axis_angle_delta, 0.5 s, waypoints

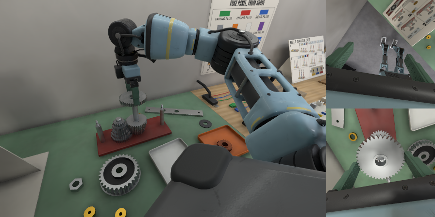R 536 -398 206, 0 -1 -100, -87 50 -1, 96. L 426 260 398, 0 0 -100, 0 -100 0, 110. Base. Head -54 36. Camera 155 -71 494, 48 -65 -58, -81 -59 0

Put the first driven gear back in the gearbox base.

right position: 0.0 -0.1 -1.1; gripper: 8.6
left position: 0.0 0.0 0.0
base: 0.0 0.0 0.0
head: 0.1 0.0
